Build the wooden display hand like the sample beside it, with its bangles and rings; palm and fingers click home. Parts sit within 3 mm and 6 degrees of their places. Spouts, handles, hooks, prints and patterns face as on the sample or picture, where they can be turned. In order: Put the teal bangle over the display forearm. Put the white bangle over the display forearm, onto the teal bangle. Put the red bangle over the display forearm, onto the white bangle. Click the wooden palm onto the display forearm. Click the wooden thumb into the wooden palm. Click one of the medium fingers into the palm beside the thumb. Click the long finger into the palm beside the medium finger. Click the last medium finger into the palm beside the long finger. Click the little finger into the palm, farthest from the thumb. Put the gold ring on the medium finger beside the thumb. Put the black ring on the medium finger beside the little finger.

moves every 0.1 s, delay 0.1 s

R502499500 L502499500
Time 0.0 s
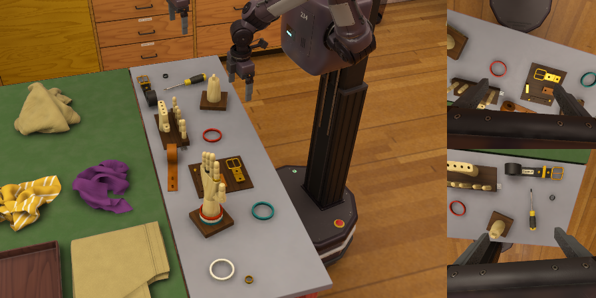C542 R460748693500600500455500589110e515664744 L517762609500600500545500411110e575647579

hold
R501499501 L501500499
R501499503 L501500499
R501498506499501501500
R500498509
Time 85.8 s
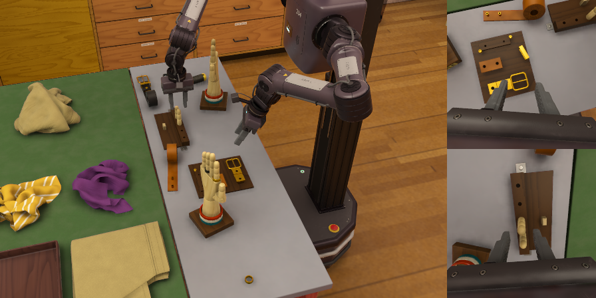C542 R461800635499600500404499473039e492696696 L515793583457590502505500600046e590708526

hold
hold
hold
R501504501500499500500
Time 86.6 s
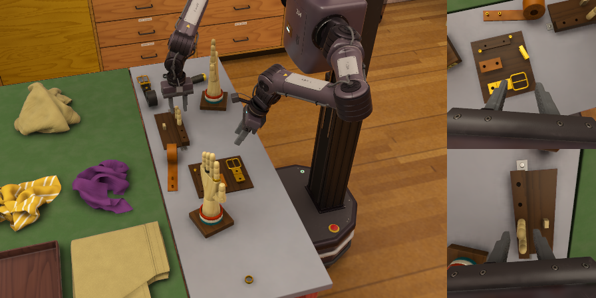C542 R461807636501600500404501471039e491699695 L515793583457590502505500600046e590708526

R502523501e499519494
R501516501e499518497
R501510502e499513499
R501504501
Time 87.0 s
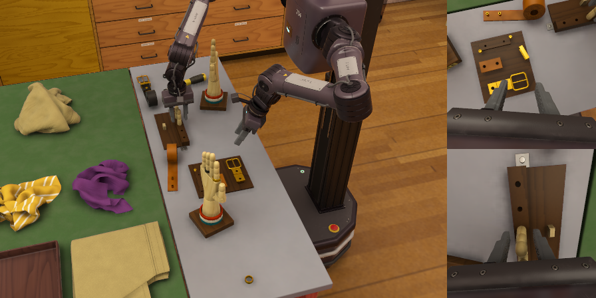C542 R461816636500600500404500471039e491706693 L515793583457590502505500600046e590708526

hold
hold
R501499501500500500461
hold
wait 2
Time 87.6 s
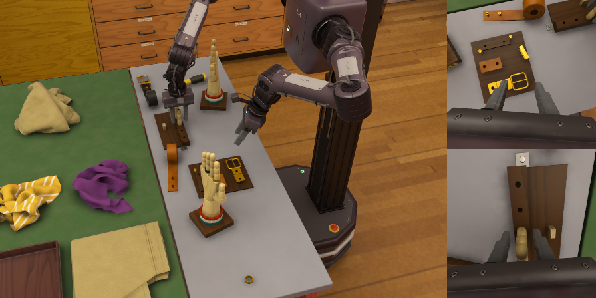C542 R461817635501600500404501471039e491708693 L515793583457590502505500600046e590708526

hold
hold
hold
hold
R501493501
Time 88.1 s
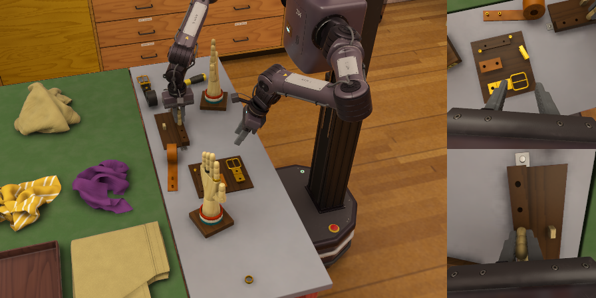C542 R461817635500600500404501471015e491708693 L515793583457590502505500600046e590708526

R501486501
R501479502
R501473503
R501465506500501500500
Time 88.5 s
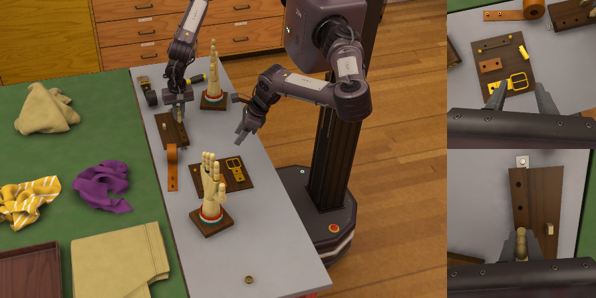C542 R462811636500600500404500471015e491705694 L515793583457590502505500600046e590708526

R502459511500502500500
R504457521500504500500
R505459530500506500500e504475531
R506464537500507500500e506478535
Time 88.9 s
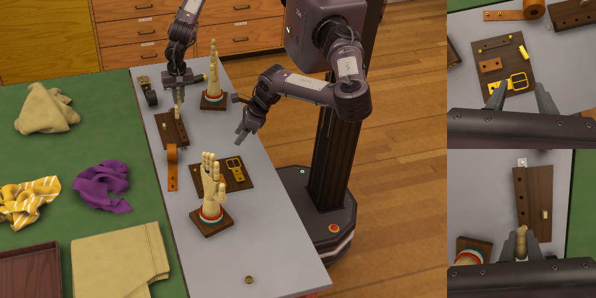C542 R462794640500600500403500474015e491695703 L515793583457590502505500600046e590708526

R507468541500507500500e508482539
R509470543500508499500e511485541
R512471542500508499500e513487540
R518472540500507500500e517486539
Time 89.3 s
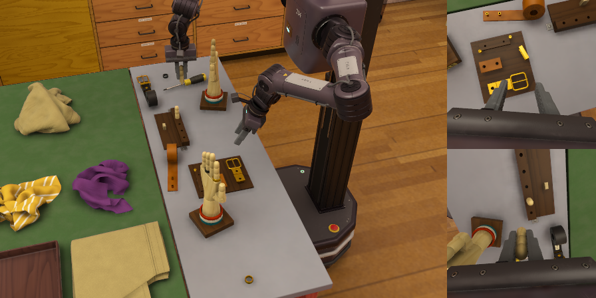C542 R464779658500600499401500486015e495685722 L515793583457590502505500600046e590708526

R522471538501507500500e521482535
R527471534501508500500e524482533
R531471530500508500500e527481530
R536472526500507499500e528484528
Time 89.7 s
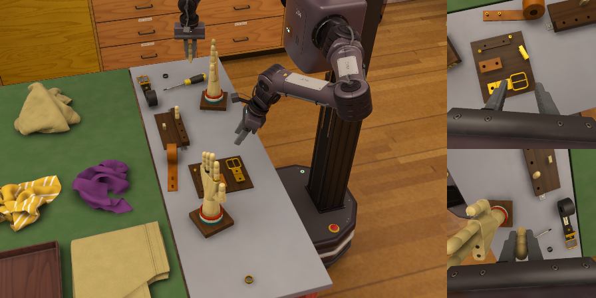C542 R473766674499600500400499497015e504678740 L515793583457590502505500600046e590708526

R539475521501507499500e527486523
R536488510501505499500e518491513
R531501499500503499500e506497504
R518509492
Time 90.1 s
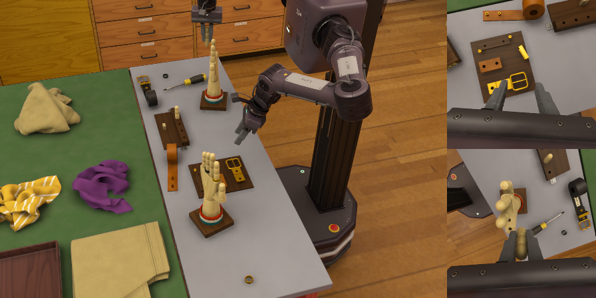C542 R489757683499600500400499507015e516673751 L515793583457590502505500600046e590708526

R506510491
R501506495
R501501499
hold
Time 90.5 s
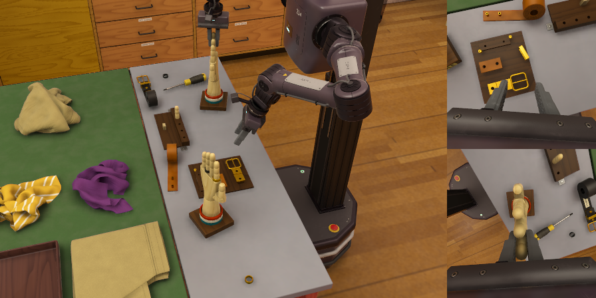C542 R494761680500600500400500508015e514673750 L515793583457590502505500600046e590708526

hold
hold
hold
hold
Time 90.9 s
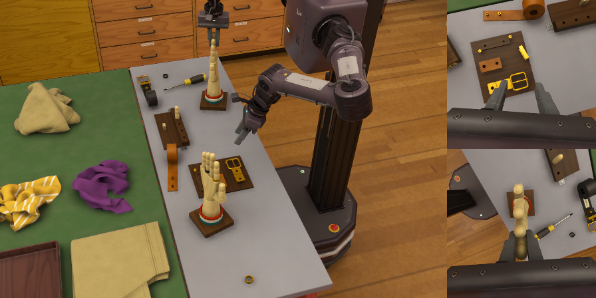C542 R494760680500600499400500508015e514673750 L515793583457590502505500600046e590708526

R501500500
R501500500
hold
hold
R501501501
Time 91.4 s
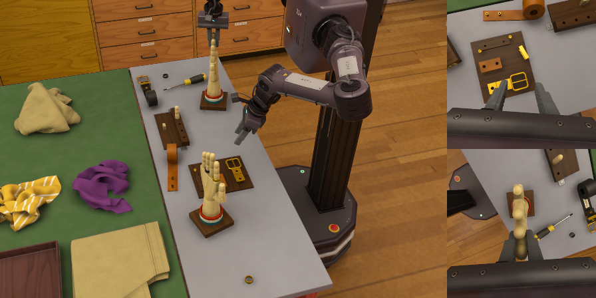C542 R494761680500600500400500508015e514673749 L515793583457590502505500600046e590708526

R502503501500499500500
R502506501
R501509501
R501512501
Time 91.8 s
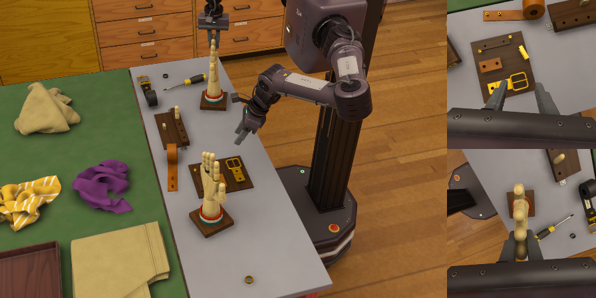C542 R494763680500600500400500507015e514673749 L515793583457590502505500600046e590708526

R501513500
R501514500
R501513500
R501513500
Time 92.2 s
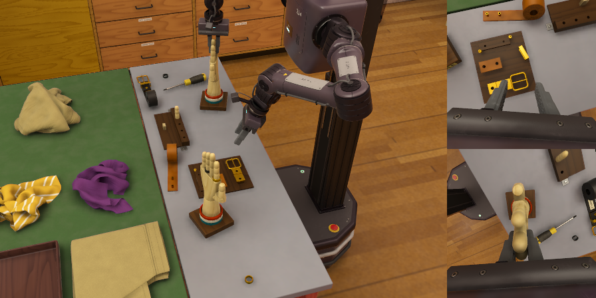C542 R494768680500600500400500507015e511675749 L515793583457590502505500600046e590708526

R501517500500500500500
R501518500
hold
hold
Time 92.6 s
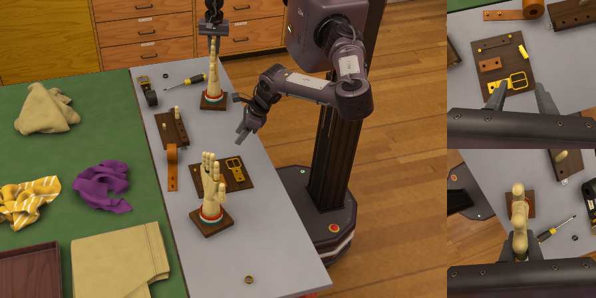C542 R494768680499600500400499507016e511676748 L516793583457590502505500600046e590708526

hold
R501512501
R501508501e499500497
R501504501
R501500500500500500519
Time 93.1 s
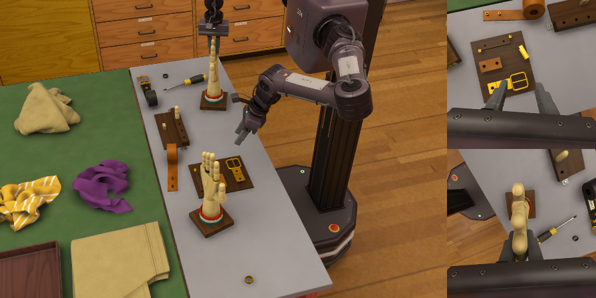C542 R494768680500600500400500507015e511676748 L515793583457590502505500600046e590708526

hold
hold
hold
R502498502
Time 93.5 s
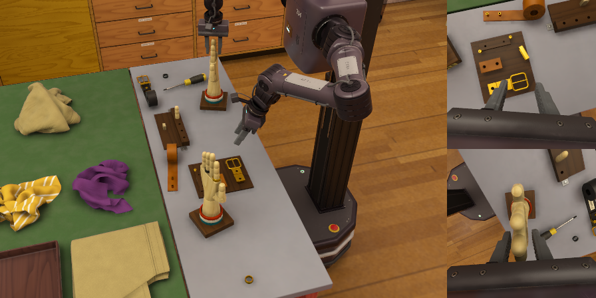C542 R494769680500600500400500507034e511675748 L515793583457590502505500600046e590708526

R502496507
R500493513
R494489522
R484487526500498500500
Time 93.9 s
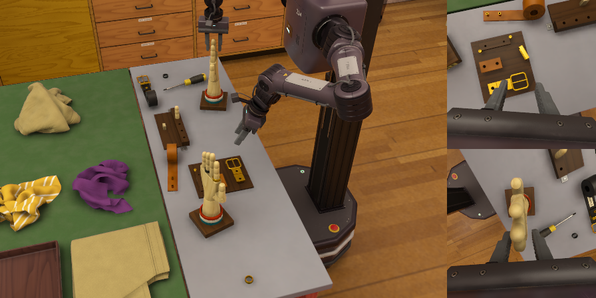C542 R493766684500600500400500507034e513676751 L515793583457590502505500600046e590708526

R469493513500496500500e500498498
R458502495500494500500e485492476
R455508479501493500500e475492463
R459510469501493501504e472495457
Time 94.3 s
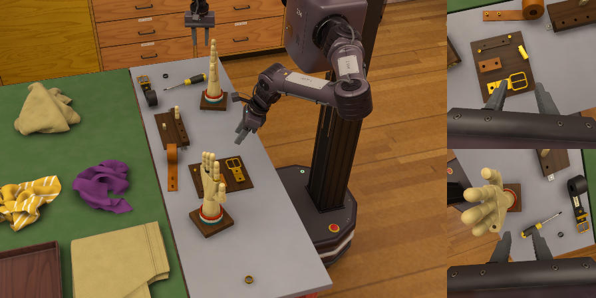C542 R478765686500600500400500500034e514676751 L515793584457590502505500600046e590708526

R467510461500493501500e474498454
R475510457499492501500e477501452
R482511454500492501500
R486513452500493501500
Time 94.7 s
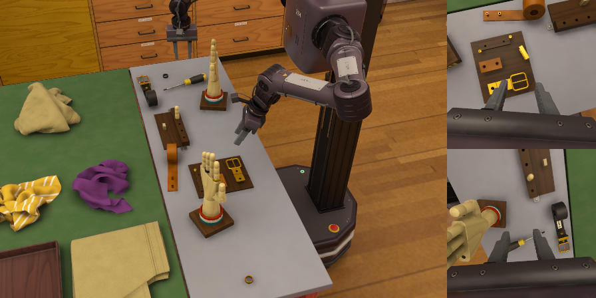C542 R464770669500600500401500489038e503674732 L515793583457590502505500600046e590708526

R489522455499493500500
R492532462499492500500
R495540472499493501500e485530469
R497546482499494501500e487533477
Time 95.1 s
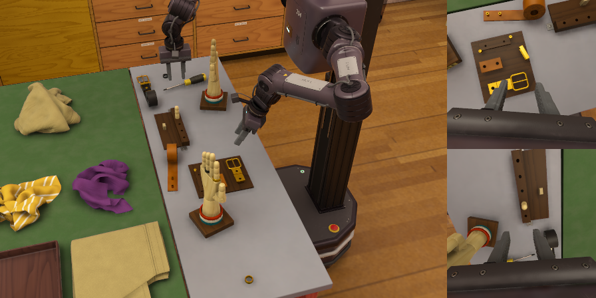C542 R459781650500600500403500477038e496680711 L515793583457590502505500600046e590708526

R499547490499495501500
R500542495500497501500e492530487
R501530498e493529494
R501518500
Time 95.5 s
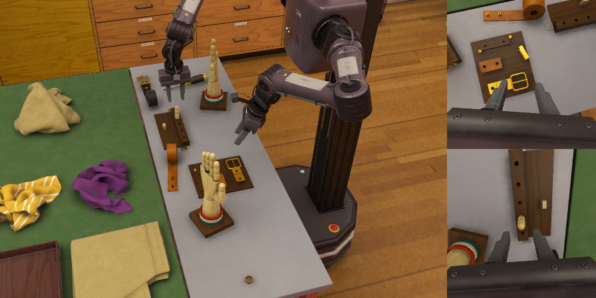C542 R459801645500600500404500472038e491694704 L515793583457590502505500600046e590708526

R501508502
hold
hold
hold
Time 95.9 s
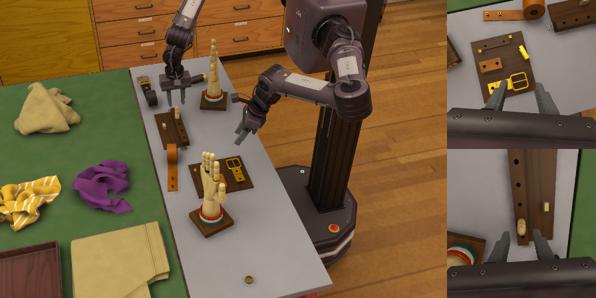C542 R459804645499600500404500472038e490698703 L515793583457590502505500600046e590708526

hold
hold
R500499502
hold
R501499502
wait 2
R501506501
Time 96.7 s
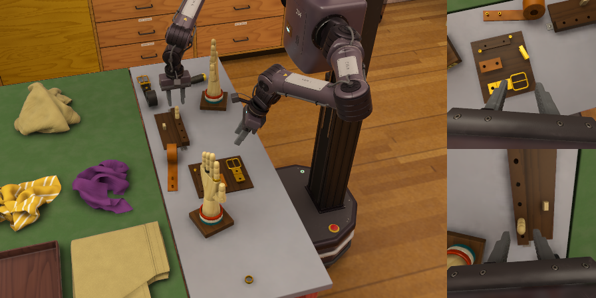C542 R458804645499600500404500472038e490698704 L515793583457590502505500600046e590708526

R501513501499500499500
R501522501
R501527501
R501522501
